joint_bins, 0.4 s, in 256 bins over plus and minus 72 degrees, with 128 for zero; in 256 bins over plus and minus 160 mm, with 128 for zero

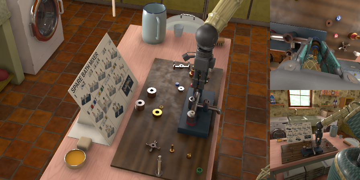R joints 152 28 30 121 -46 -55 69, 604 -156 977, 0 0 -100, -33 -94 0, 28. Torso joints 516. Base. Camera 796 1008 1925, 6 -75 -65, -100 -7 0

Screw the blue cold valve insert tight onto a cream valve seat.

135 114 115 128 145 138 183 1 128 128 128 128
